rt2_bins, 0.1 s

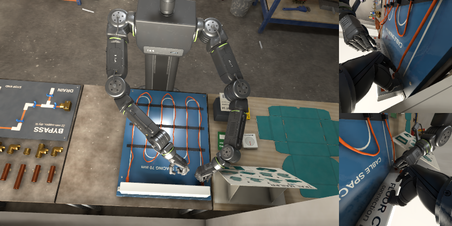R 686 106 86, 71 0 -71, 0 100 0, 14, tips 14 21 91, 14 58 92, 6 37 62, -8 33 55, -18 33 50. L 696 224 42, 58 -1 -82, 1 100 0, 0, tips 17 -31 90, 16 -45 92, 6 -38 53, -8 -36 47, -19 -35 43. Base. Camera 915 -16 1137, -46 6 -89, -3 100 9

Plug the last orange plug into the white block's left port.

0 128 128 128 128 128 128 211 128 128 128 128 128 128 128 128 128 128 128 128 128 128 128 129 128 128 128 128 128 253 128 128 128 128 128 128 128 128 128 128 128 128 128 128 128 128 128 128
